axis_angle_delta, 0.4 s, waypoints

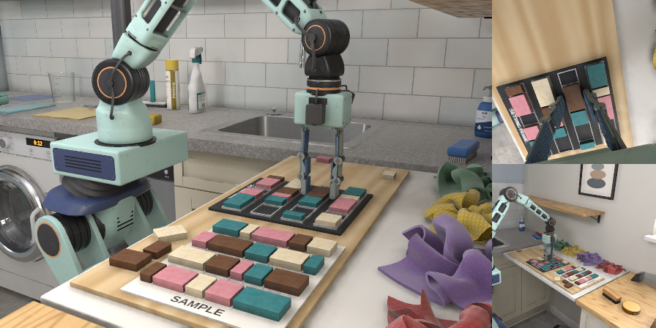R 538 -15 41, 0 0 -100, 100 0 0, 45. Base. Camera 827 -864 325, -45 85 -26, 88 47 0

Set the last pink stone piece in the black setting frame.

position: 0.0 0.0 0.9; rotation: 1.00 0.04 0.08 0.1; gripper: 4.7
base: 0.0 0.0 0.0
